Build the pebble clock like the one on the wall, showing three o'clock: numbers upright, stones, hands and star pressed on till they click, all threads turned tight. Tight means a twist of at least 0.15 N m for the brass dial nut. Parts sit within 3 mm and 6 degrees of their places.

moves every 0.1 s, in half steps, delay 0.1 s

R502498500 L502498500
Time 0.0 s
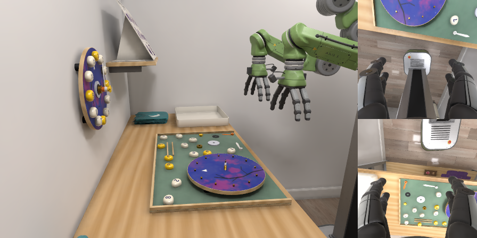C517 R591560534500600500520500402126t518426647i518574647m482574647r482426647e662525525 L597560459500600500480500598126t518574647i518426647m482426647r482574647e668514433

R502490500
R502484500
hold
hold
hold
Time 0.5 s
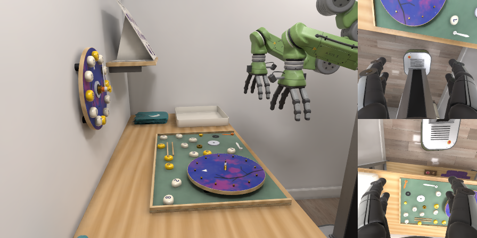C517 R591558534500600500520500402126t518426647i518574647m482574647r482426647e662523525 L597560459500600500480500598126t518574647i518426647m482426647r482574647e668514433

hold
R504498498
R506498498
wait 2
L504496500
L502476500
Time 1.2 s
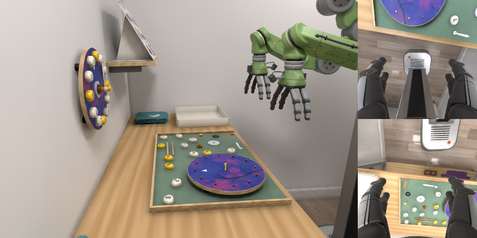C517 R591558534500600500519500402126t518426647i518574647m482574647r482426647e663523525 L597560459500600500480500598126t518574647i518426647m482426647r482574647e668514433

L502454498
L504450498e492482503
L504458500e492490503
L502476500e494494502
L502492500
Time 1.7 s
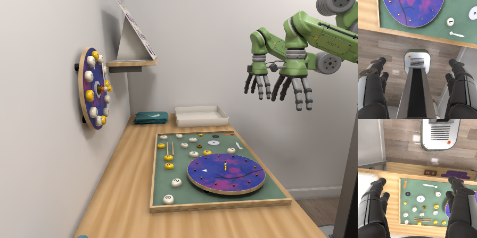C517 R591558534500600500519500402126t518426647i518574647m482574647r482426647e663523525 L597550459500600500480500598126t518574647i518426647m482426647r482574647e666510434

hold
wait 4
L504498498
hold
hold
hold
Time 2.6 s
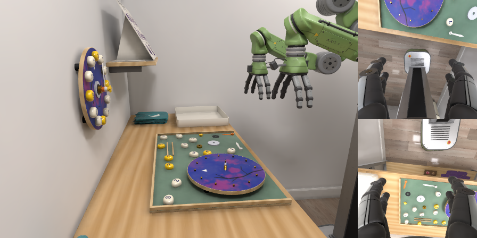C517 R591558534500600500519500402126t518426647i518574647m482574647r482426647e663523525 L597549459500600500480500598126t518574647i518426647m482426647r482574647e666509433

B503501499
B511504496
B522509491
B533514486
B542517482
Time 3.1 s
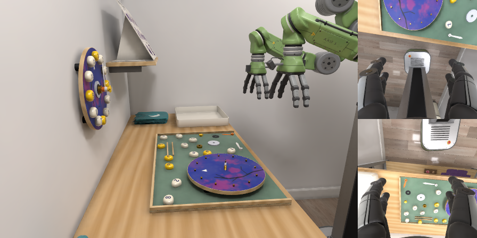C517 R588558533499600499518499402126t518426647i518574647m482574647r482426647e659523522 L593548458499600499482500598126t518574647i518426647m482426647r482574647e661510431

L489504491 B548519480
B550520480
B551520479
B548519480
B542517482
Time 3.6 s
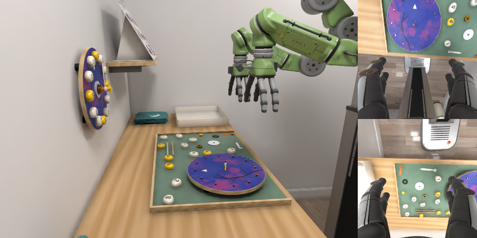C517 R564558524500600500509500400126t518426647i518574647m482574647r482426647e634523507 L562549449500600500491500600126t518574647i518426647m482426647r482574647e629509416

B533513486
B524509490
B513505495
hold
hold
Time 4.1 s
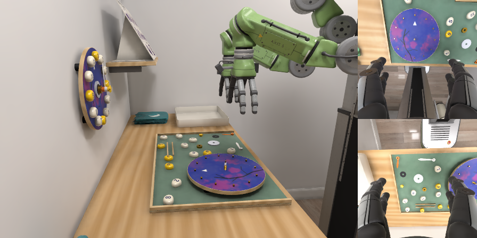C517 R555558521500600500506500400126t518426647i518574647m482574647r482426647e626523503 L551549446500600500494500600126t518574647i518426647m482426647r482574647e617509412

hold
hold
hold
hold
hold
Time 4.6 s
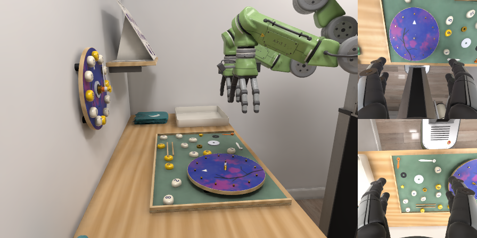C517 R556558522500600500506500400126t518426647i518574647m482574647r482426647e625523503 L552549447500600500494500600126t518574647i518426647m482426647r482574647e617509412

hold
hold
hold
R502502500 L504502499
R500510500e498512500 L500512498e498512500
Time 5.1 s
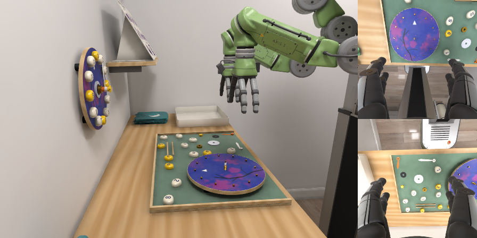C517 R556558522500600500506500400126t518426647i518574647m482574647r482426647e625523503 L552549447500600500494500600126t518574647i518426647m482426647r482574647e617510412

R500522498e500524500 L500524498e498524500
R502534498e500534500 L500534500e500534500
R502544500e500544500 L502542500e500542500
R502550500e500548500 L504548499e500548500
R504548499e500548500 L504548499e500548500
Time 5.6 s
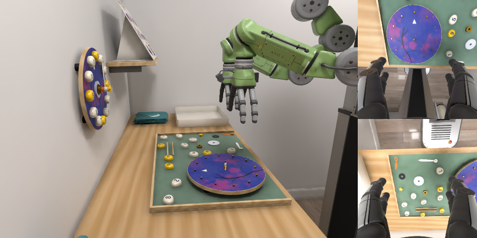C517 R555569522500600500506500400126t518426647i518574647m482574647r482426647e625533503 L552560447500600500494500600126t518574647i518426647m482426647r482574647e617520412

R504544499e500546500 L502544500e500544500
R502542500e500544500 L502542500e500542500
R502540500e500540500 L502540500e500542500
R502540500e500540500 L502540500e500542500
R502538500e500540500 L502540500e500542500
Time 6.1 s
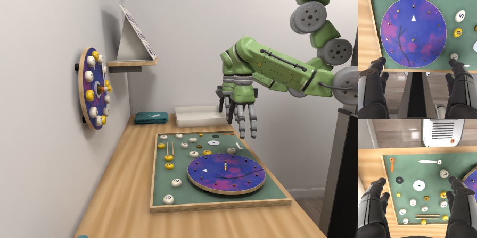C517 R556581522500600500506500400126t518426647i518574647m482574647r482426647e625545503 L552572447500600500494500600126t518574647i518426647m482426647r482574647e617532412

R502538498e498540500 L502540500e500540500
R502538498e500540500 L502538500e500540500
R502538500e500540500 L504538497e500540500
R502540500e500542500 L502540498e500540500
R502540500e500542500 L502538500e500540500
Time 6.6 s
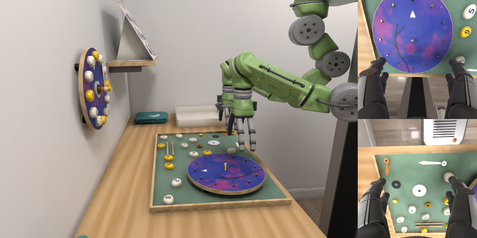C517 R556591522500600500506500400126t518426647i518574647m482574647r482426647e625554503 L552582447500600500494500600126t518574647i518426647m482426647r482574647e617541412

R502536500e500538500 L502536500e500540500
R502530500e500534500 L502532500e500536500
R502520500e498526502 L502522500e498528502
R502510500e500512500 Le500512500
hold
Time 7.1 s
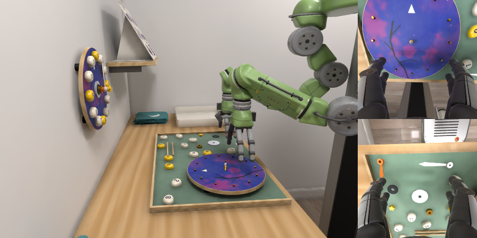C517 R555599522500600500506500400126t518426647i518574647m482574647r482426647e625564503 L552591447500600500494500600126t518574647i518426647m482426647r482574647e616551412

hold
Re500502500 Le500502500
hold
R500498500 L502500500t500498500i500502500m500502500r500498500
R491488516 L501504504500496500500t500492500i500508500m500508500r500492500
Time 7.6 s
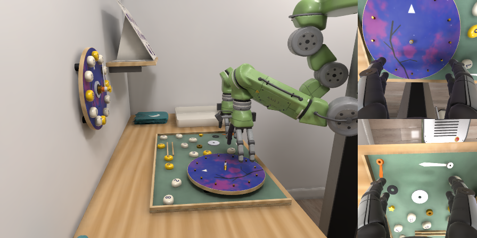C517 R556600522500600500506500400126t518426647i518574647m482574647r482426647e625564503 L552591447500600500494500600126t518574647i518426647m482426647r482574647e616551412

R479480537 L498508509500492500500t500488500i500512500m500512500r500488500
R469476549 L493510518500488500500t500489500i500511500m500511500r500489500
R467476556 L491510524500484500500t500492500i500511500m500511500r500489500
R465476558 L490508529500478500500t500494500i500511500m500511500r500489500
R465478558 L488510533500474500500t500495500i500511500m500511500r500489500e481502518
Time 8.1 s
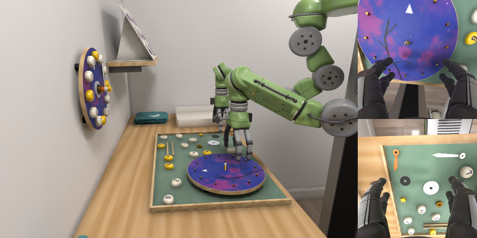C517 R547594535501600499506499400126t518426647i518574647m482574647r482426647e613559508 L549593452501600500480500598098t518558647i518444647m482444647r482556647e613553415

R465478558 L486510540500470502500t500495500i500511500m500511500r500489500e478502521
R467478558 L483508544500468502500t500493500i500511500m500511500r500489500
R465478558 L483508544502468502500t500492500i500511500m500511500r500489500
R465478556 L482506542502468500500t500491500i500505500m500505500r500496500
R469482549 L480508543500468500500t500491500i500505500m500505500r500495500
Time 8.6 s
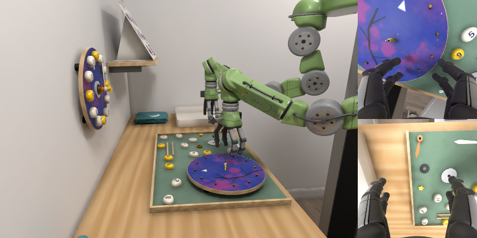C517 R538589550501600499506499400126t518426647i518574647m482574647r482426647e602554515 L545596463500600500455500589074t518548647i518459647m482459647r482541647e607554421

R475484540 L480508543500466502500t500491500
R488490523 L482506542502466502500t500492499i500518497m500518497r500482497
L482506542502468502500t500499500i500501500m500501500r500499500
L480506541500468502500t500499500
L480506541500466502500
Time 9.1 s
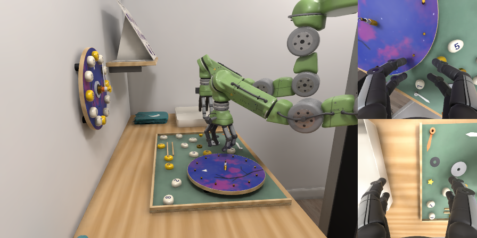C517 R533587558500600500506500400126t518426647i518574647m482574647r482426647e595551521 L538598477500600499427501568057t518539647i518466647m482466647r482535647e597555431

L480506543502466502500
L480506541502468502500
L481506537500470500500
L484506532500474500500
L487504527502478502500
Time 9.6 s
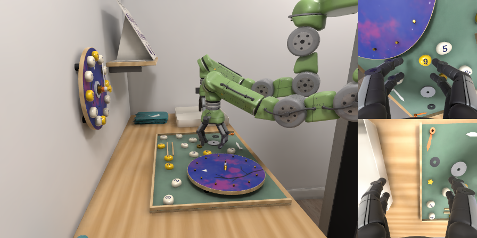C517 R533587558500600500506500400126t518426647i518574647m482574647r482426647e595551521 L533600487501600499411501546059t518538647i518462647m482462647r482538647e591554438

L490504522502480502500
L493504516500486502500
L494504511500490502500
L497508507
L500508500
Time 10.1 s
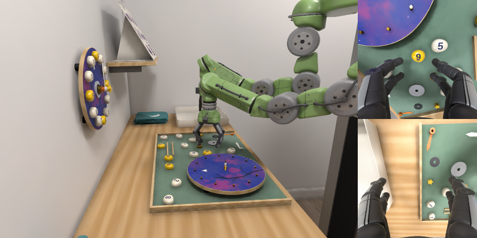C517 R533587558500600500506500400126t518426647i518574647m482574647r482426647e595551521 L530602493500600500405500532060t518538647i518462647m482462647r482538647e587552443

L504506497
hold
hold
hold
L502510498500498500500t500495500i500505500m500505500r500495500
L501522496
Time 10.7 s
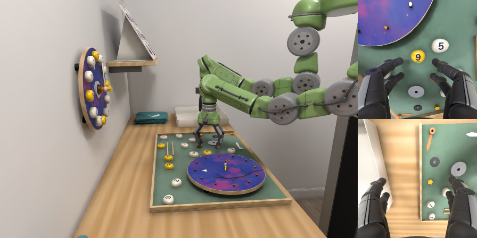C517 R533587558500600500506500400126t518426647i518574647m482574647r482426647e595551521 L530603493500600500405500532060t518538647i518462647m482462647r482538647e588553443

L501524496t500495500i500505500m500505500r500495500
L502522498t500494499i500508499m500508499r500492499
L502520500t500482495i500525493m500525493r500475493
L502518500t500499500i500501500m500501500r500499500
L502514498t500505501
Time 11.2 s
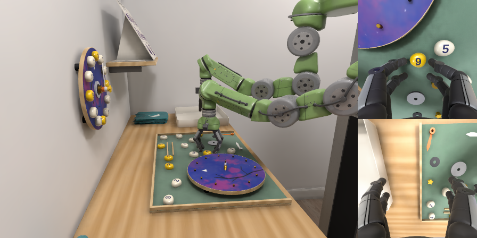C517 R533587558500600500506500400126t518426647i518574647m482574647r482426647e595551521 L530610492500600500405500532035t518526645i518475645m482475645r482525645e588555442

L502514498t500508502i500490502m500488503
L502508498i500495501
Lt500501501i500496501m500495501r500505501
Li500496501m500495501r500505501
Li500495501m500494501r500506501
L505506497t500497500i500500501m500501501r500499501
